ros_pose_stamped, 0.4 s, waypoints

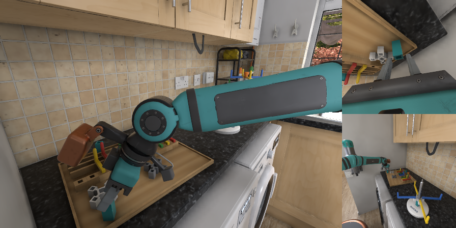R 462 700 69, 21 52 -83, -93 37 0, 39. Base. Camera 132 698 363, 85 -43 -31, -46 -89 -2
pose: {position: {x: 0.4617, y: 0.7004, z: 0.0695}, orientation: {x: -0.536, y: 0.792, z: 0.164, w: 0.241}}
gripper: {position: 0.0387}
base: {forward: 0.0000, left: 0.0000, turn_left: 0.000}

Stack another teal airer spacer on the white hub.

pose: {position: {x: 0.4612, y: 0.6999, z: 0.0506}, orientation: {x: -0.536, y: 0.792, z: 0.165, w: 0.241}}
